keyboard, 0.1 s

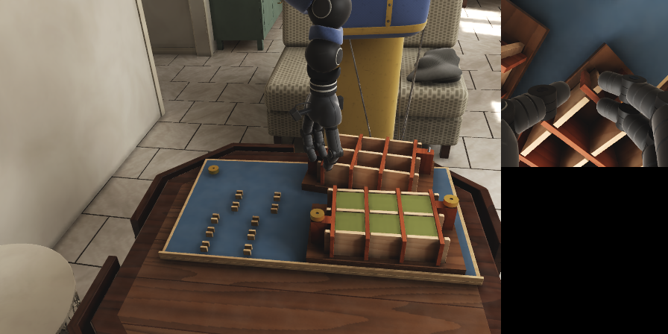R 126 624 927, 0 100 0, -37 0 93, 28, tips 0 -27 176, 15 23 177, -15 25 177. Camera 1493, -5 57 82, 100 8 0

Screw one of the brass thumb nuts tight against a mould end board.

> d1 r1 q10
